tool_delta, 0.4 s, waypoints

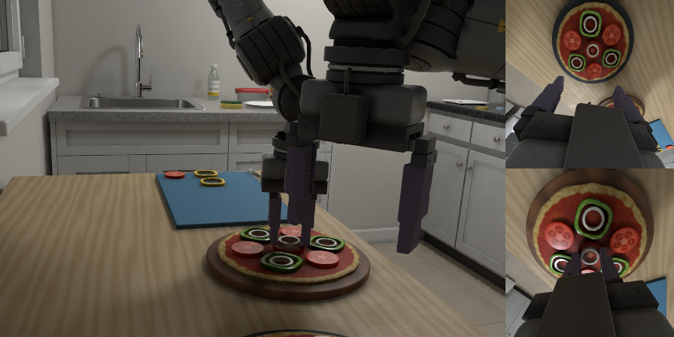R 69 275 733, 0 100 0, -100 0 -2, 38. L 94 146 431, 0 100 0, -83 0 56, 94. Base. Camera 1180, 1 23 97, 100 -4 0

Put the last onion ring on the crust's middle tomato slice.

R492500456500500501500 B500500500
